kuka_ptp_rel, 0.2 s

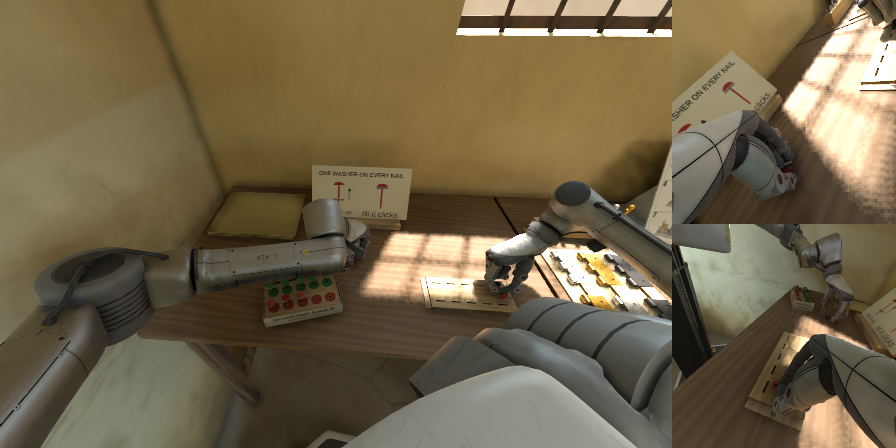R joints -46 57 45 113 115 -97 -52, 170 -565 853, -31 25 -92, 63 78 0, 0, tips 19 45 122, 19 57 123, 7 48 70, -11 46 61. L joints 81 -1 -87 88 49 -51 48, 459 -346 847, 0 0 -100, -34 94 0, 16, tips 15 -32 134, 25 -65 136, 7 -64 135, -11 -43 71. Torso joints 683. Base. Head -34 43. Camera 121 -51 1387, 60 -41 -68, -57 -82 0

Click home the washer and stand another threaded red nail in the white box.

R: PTP_REL {A1 -0.61, A2 -0.31, A3 1.41, A4 0.93, A5 0.12, A6 0.10, A7 -0.01}
L: GRIP(14.9)
L: SET_middle({middle_x 0.0, middle_y 3.0, middle_z 0.1})
